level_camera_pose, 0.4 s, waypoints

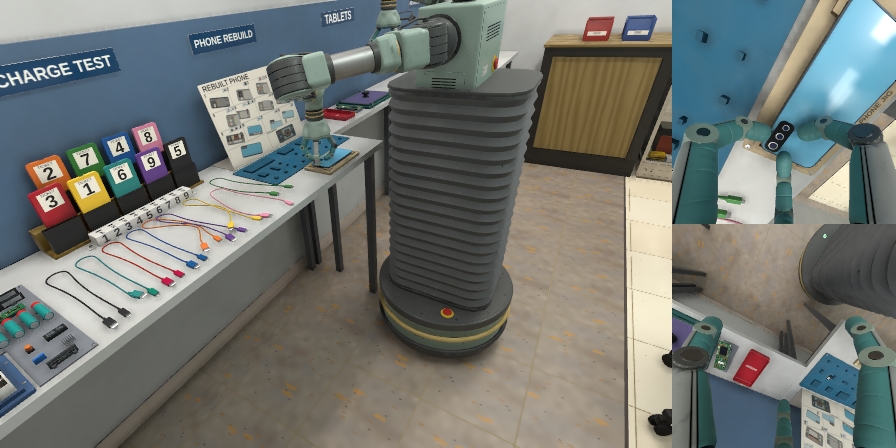R 193 227 1596, 0 100 0, -54 0 -84, 142, tips 0 -82 147, 71 41 147, -71 41 147. L -96 492 1170, 0 100 0, 89 0 46, 32, tips 0 24 133, 21 -12 133, -21 -12 133. Base. Camera 1310, -4 54 84, 100 8 0
R548557649500600500446500416142t500500500i500500500m500500500 L476623543500600500589500546032t500500500i500500500m500500500 B500500500

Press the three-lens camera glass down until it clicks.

L476620542500600500589500546033 B499500500
